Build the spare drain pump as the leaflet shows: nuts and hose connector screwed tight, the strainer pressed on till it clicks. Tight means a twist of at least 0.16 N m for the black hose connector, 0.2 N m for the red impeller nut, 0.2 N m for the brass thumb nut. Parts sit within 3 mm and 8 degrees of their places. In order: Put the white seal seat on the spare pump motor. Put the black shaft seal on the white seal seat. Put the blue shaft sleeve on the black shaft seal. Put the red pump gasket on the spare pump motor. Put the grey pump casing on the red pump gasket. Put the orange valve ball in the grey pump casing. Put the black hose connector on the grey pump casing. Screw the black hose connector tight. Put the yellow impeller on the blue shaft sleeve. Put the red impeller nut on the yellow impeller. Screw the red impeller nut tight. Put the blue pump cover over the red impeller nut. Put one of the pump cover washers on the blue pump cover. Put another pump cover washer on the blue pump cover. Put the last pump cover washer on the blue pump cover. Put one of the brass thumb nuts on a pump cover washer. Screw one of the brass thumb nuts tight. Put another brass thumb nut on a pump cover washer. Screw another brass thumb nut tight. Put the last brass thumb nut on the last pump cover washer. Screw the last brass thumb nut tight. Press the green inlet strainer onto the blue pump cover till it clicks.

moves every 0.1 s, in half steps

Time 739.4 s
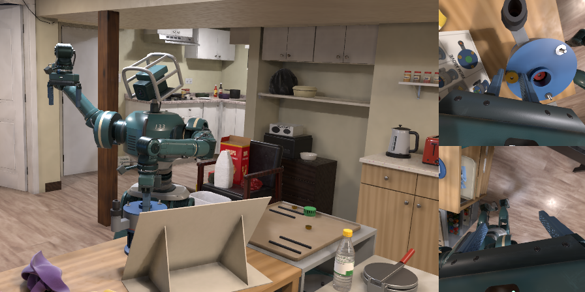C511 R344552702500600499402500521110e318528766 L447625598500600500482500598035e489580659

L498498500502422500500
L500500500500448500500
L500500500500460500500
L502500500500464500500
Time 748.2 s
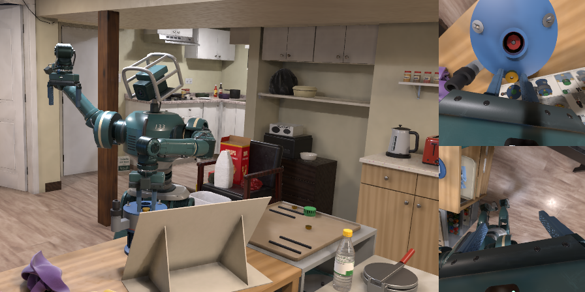C511 R344552702500600499402500521110e318528766 L447625598500600500599500512035e489579659

L500500500500390500500
L500500500502390500500
L500500500502392500500
L500500500500390500500
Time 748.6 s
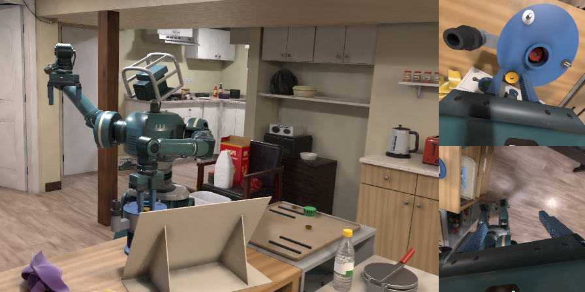C511 R344552702500600499402500521110e318528766 L447625598500600501559499581035e489579659

L500500500500392500500
L500498500500392502500
L500498500500390502500
L500500498500392500500
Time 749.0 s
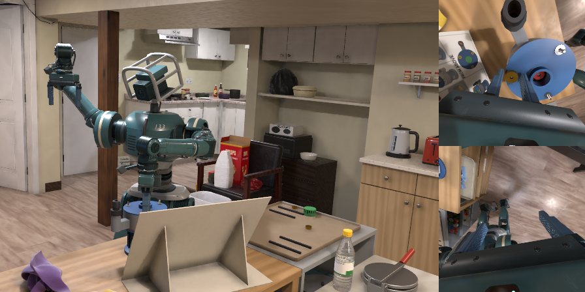C511 R344552702500600499402500521110e318528766 L447625598500600500483500598035e489579659

L500500500502392500500
L500500500502396500500
L500500500500420500500
L500500500500448500500
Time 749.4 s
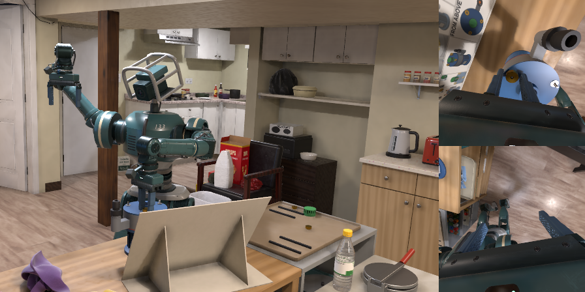C511 R344552702500600499402500521110e318528766 L447625598500600500422500563035e489579659

L500500500500460500500
L500500500500464500500
L500500500500466500500
L500500500500460500500
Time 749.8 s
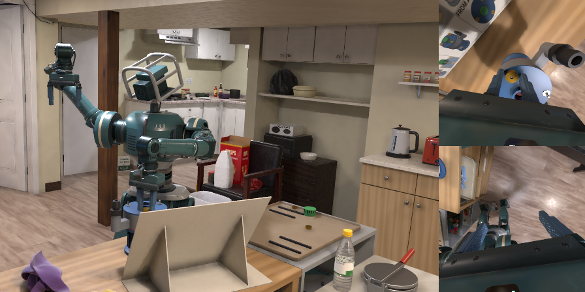C511 R344552702500600499402500521110e318528766 L447625598500600500408500538035e489580659

L500500500500434500500
L500500500500414500500
L500500500501424502500
L500500500501448502500
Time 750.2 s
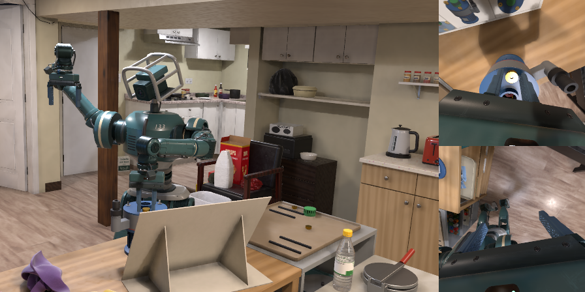C511 R344552702500600499402500521110e318528766 L447625598500600500401500487035e489580659

L500500500500462500500
L500500500500464498500
L500500500500464500500
L500500500500460500500
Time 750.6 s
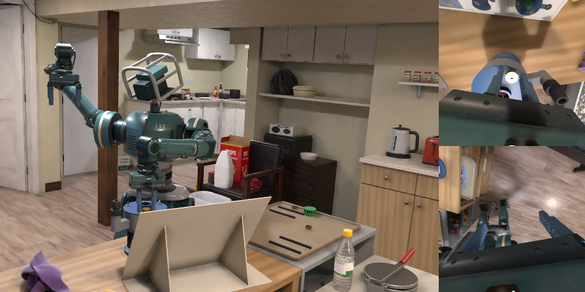C511 R344552702500600499402500521110e318528766 L447625598500600500409500460035e489580659

L500500500500434500500
L500500500502408500500
L500500500502394500500
L500500500500392500500
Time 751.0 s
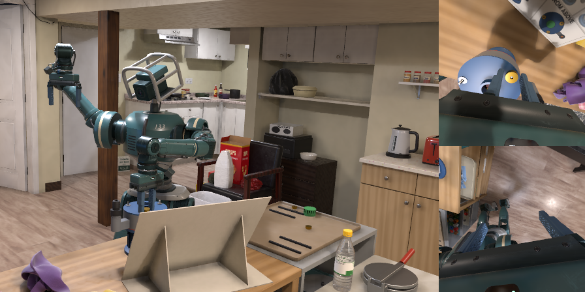C511 R344552702500600499402500521110e318528766 L447625598500600500448500414035e489580659

L500500500500392500500
L500500500500390502500
L500500500500390502500
L500500500502398500500
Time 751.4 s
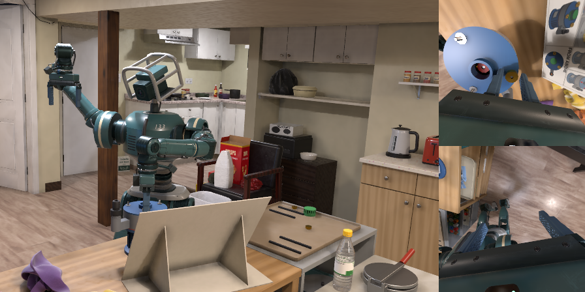C511 R344552702500600499402500521110e318528766 L447625598500600499526499403035e489580659

L500500500502436500500
L500500500500476500500
L500500500
L500500500500500500481
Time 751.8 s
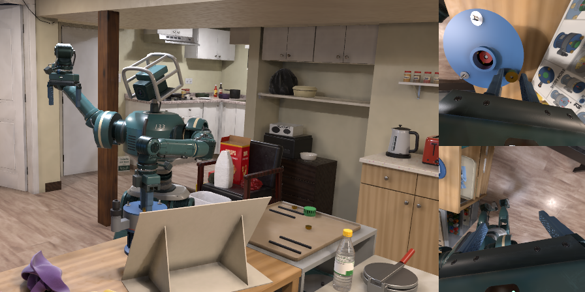C511 R344552702500600499402500521110e318528766 L447625598500600500553499415035e489580659

hold
hold
hold
L500500500500508500500
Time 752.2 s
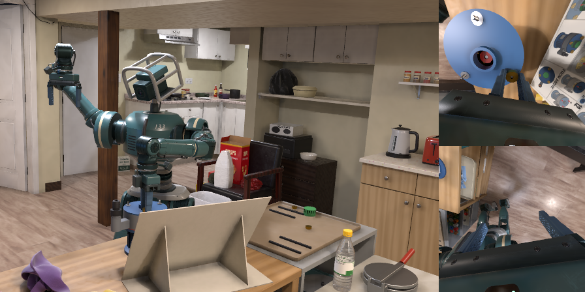C511 R344552702500600499402500521110e318528766 L447625598500600500553500415025e489580659

L500500500500546500500
L500500500500586500500
L500500500498606500500
L500500500498608500500
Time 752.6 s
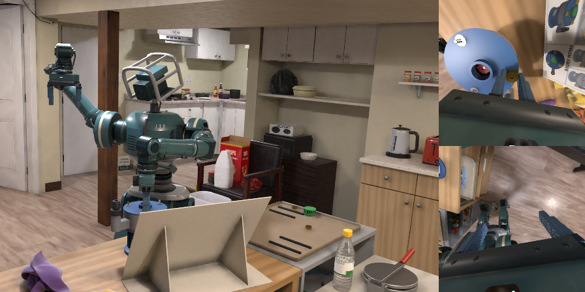C511 R344552702500600499402500521110e318528766 L447625598500600500503500400025e489580659

L500500500498608500500
L500500500498604500500
L500500500498580500500
L500500500498552500500
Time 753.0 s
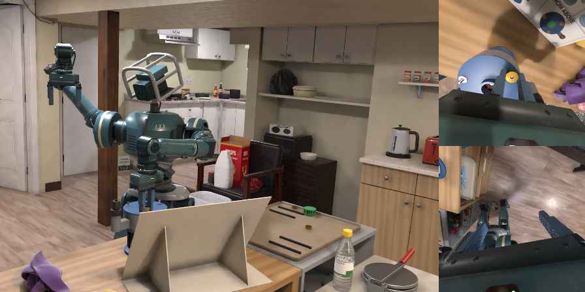C511 R344552702500600499402500521110e318528766 L447625598500600500437500423025e489580659

L500500500498538500500
L500500500500536500500
L500500500500536500500
L500500500500536500500
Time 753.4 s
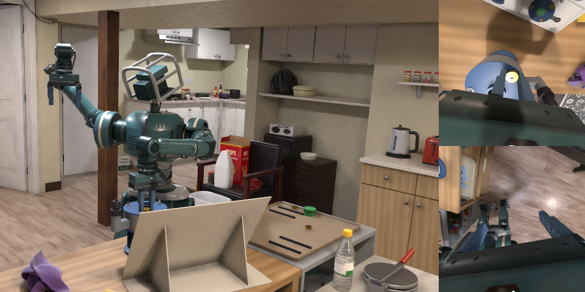C511 R344552702500600499402500521110e318528766 L447625598500600500418500443025e489580659

L500500500500536500500
L500500500500536500500
L500500500500536500500
L500500500500536500500
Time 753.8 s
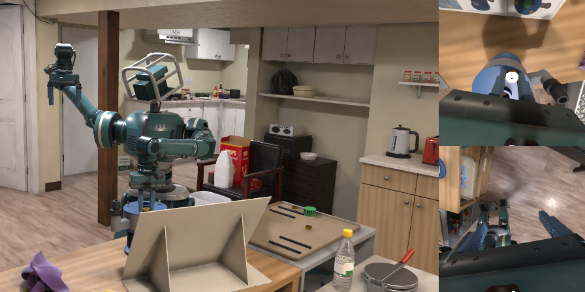C511 R344552702500600499402500521110e318528766 L447625598500600500405500468025e489580659

L500500500500536500500
L500500500498540500500
L500500500498564500500
L500500500500592500500
